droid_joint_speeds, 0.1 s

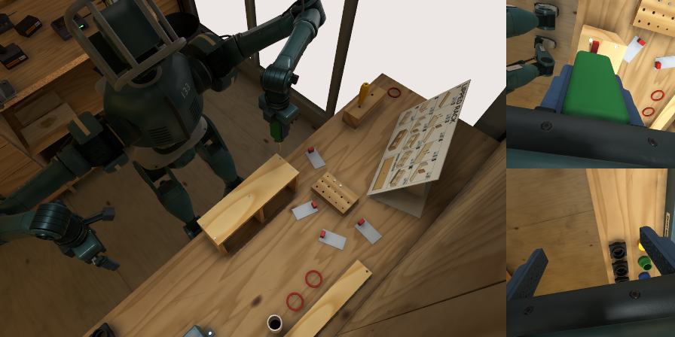R joints 120 87 -87 124 -69 115 -49, 293 -375 345, 0 1 -100, 100 0 0, 110. L joints 124 56 -101 123 -64 95 -23, 347 208 329, 0 1 -100, 100 1 0, 42. Torso joints 443. Base. Camera 768 -205 1147, -40 28 -87, 68 73 -8

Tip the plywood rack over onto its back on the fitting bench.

[-0.01, 0.01, -0.01, -0.02, -0.02, -0.01, -0.03, 0.00, 0.00, -0.03, 0.00, -0.01, 0.00, 0.00, 0.01, 0.71, 0.000, -0.054, 0.067, 0.00]
